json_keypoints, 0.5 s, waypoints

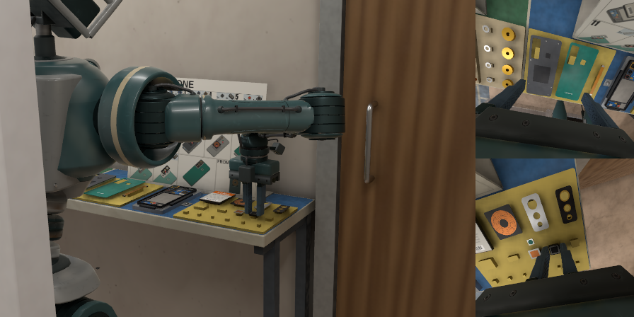R 422 -234 27, 0 0 -100, -3 -100 0, 22. L 426 261 118, 0 0 -100, 1 -100 0, 110. Base. Camera -867 -924 527, 84 48 -25, 49 -87 -1
{"right": {"points": [421.8, -233.5, 147.3, 422.4, -212.8, 27.2, 421.2, -254.4, 27.3]}, "left": {"points": [425.4, 260.3, 238.2, 426.3, 195.7, 118.0, 425.6, 325.7, 118.3]}, "base": [0.0, 0.0, 0.000]}

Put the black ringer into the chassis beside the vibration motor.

{"right": {"points": [420.0, -225.5, 158.6, 420.5, -207.1, 38.6, 419.4, -243.9, 38.6]}, "left": {"points": [425.4, 260.1, 238.3, 426.4, 195.4, 118.2, 425.7, 325.4, 118.5]}, "base": [-0.1, 0.2, 0.000]}
